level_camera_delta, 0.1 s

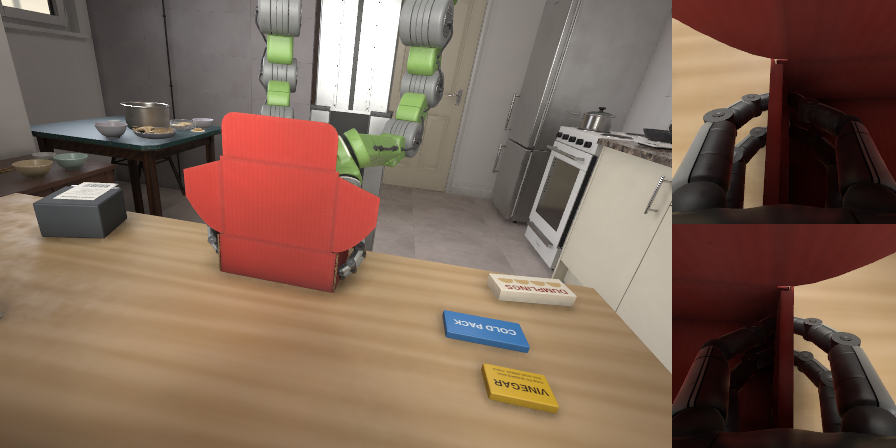R -181 325 577, -21 74 -64, -98 -14 16, 3, tips 19 -12 145, 18 7 144, -18 3 144, -18 -16 142. L 29 324 537, -5 72 -69, -97 12 19, 3, tips 19 8 144, 18 -11 145, -18 -8 144, -18 11 141. Base. Camera 1103, 3 40 92, 100 -9 0

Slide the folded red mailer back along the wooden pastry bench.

R500499501499500500497t500526485i500466475m500467475r500526486 L498499501500500501497t500476485i500537475m500535476r500480489 B520503500
